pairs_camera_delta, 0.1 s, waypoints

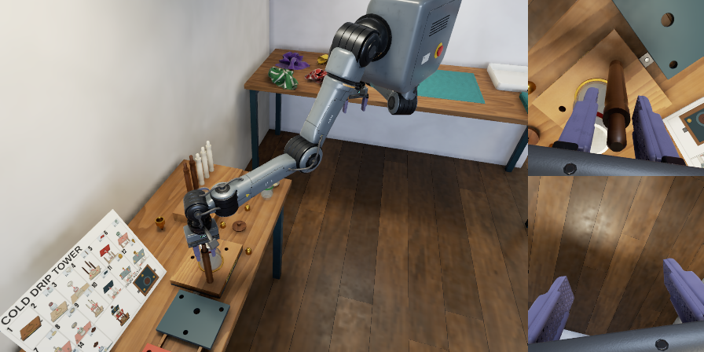R 470 -349 1803, 1 79 62, -98 13 -16, 94. L -186 245 1091, 1 78 62, -93 24 -29, 38. Base. Camera 1763, -1 -78 -62

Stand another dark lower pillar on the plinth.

R: position x=-1 y=+0 z=+0 | L: position x=-1 y=-40 z=-31 rotation rx=-0.2 ry=+0.0 rz=-0.4 grip=+8 | base forward=+0 left=+0 turn_left=+0.0
